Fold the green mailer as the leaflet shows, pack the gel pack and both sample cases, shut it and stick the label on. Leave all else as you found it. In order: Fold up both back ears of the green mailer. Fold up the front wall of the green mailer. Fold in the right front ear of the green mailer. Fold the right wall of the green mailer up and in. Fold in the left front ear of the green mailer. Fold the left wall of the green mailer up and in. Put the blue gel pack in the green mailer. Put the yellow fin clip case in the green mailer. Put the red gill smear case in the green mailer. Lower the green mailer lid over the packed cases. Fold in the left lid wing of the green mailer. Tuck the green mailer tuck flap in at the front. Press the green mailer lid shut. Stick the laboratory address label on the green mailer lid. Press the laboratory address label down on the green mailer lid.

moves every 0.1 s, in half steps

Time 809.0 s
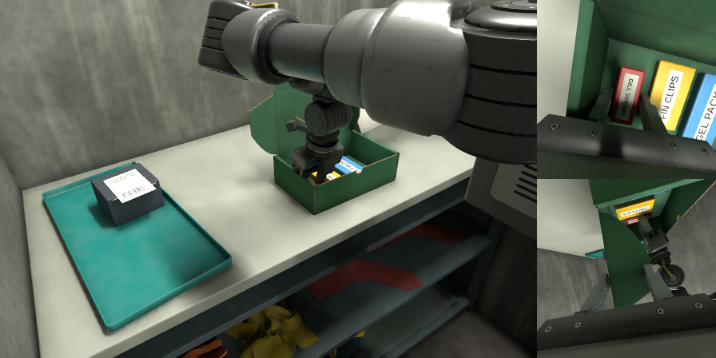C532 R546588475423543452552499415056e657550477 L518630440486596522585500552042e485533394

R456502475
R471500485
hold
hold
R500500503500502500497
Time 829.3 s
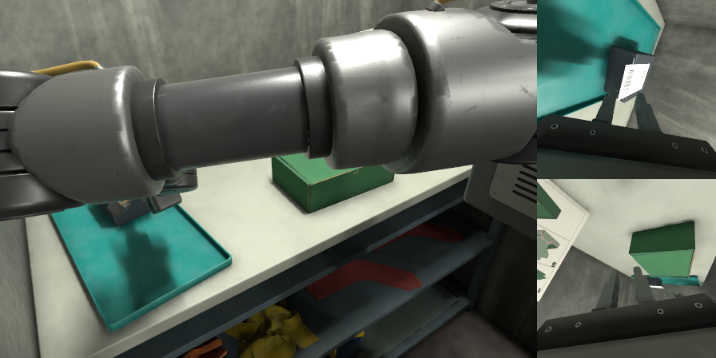C532 R581589481426566512515534407024e694543471 L430605408447557563463418544030e451531309

hold
L502502501
hold
hold
hold
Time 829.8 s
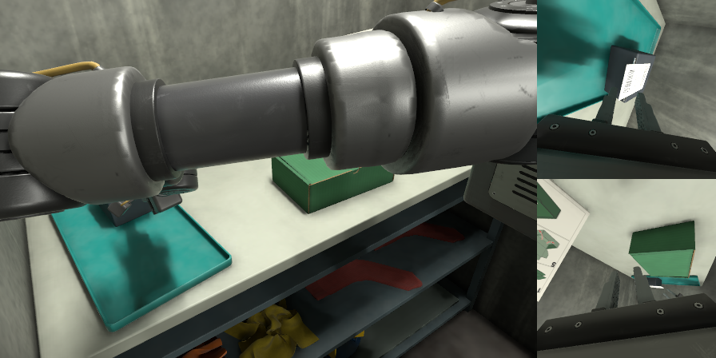C532 R581589481426566512515534407024e694543471 L430605408447557563463418544030e451531309

hold
L491510511
L483520522
L478524528
L479524527
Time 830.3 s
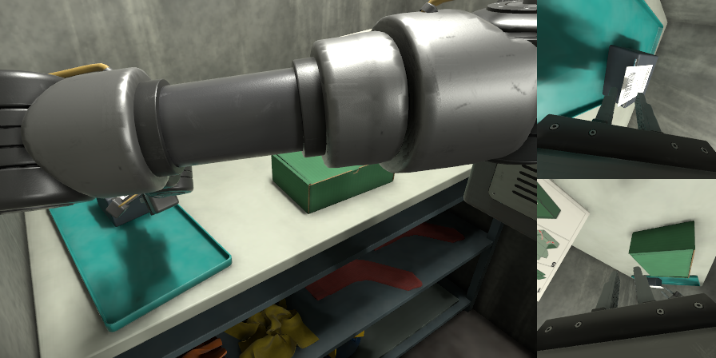C532 R581589481426566512515534407024e694543471 L426609412447557563463418544030e450532313

L480520520
L486514517
L487510515
L490508515
L491498511
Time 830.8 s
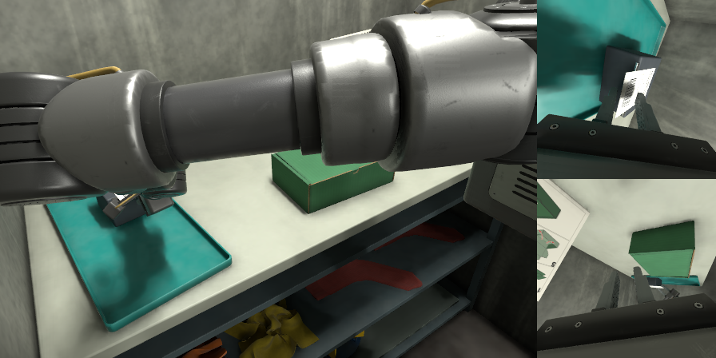C532 R581589481426566512515534407024e694543471 L423612417447557563463418544030e450535319

L495484506
L496474505
L497474503
L496478505
L495482506
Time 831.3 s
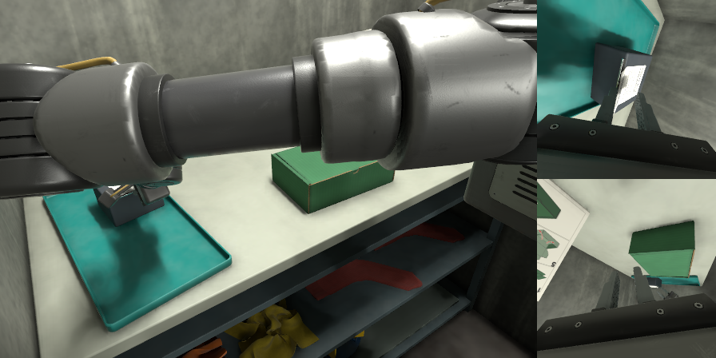C532 R581589480426566512515534407024e694543471 L421607418447557563463418544030e450533319

L496488505
hold
hold
hold
hold
L503506497500500500470e500498503
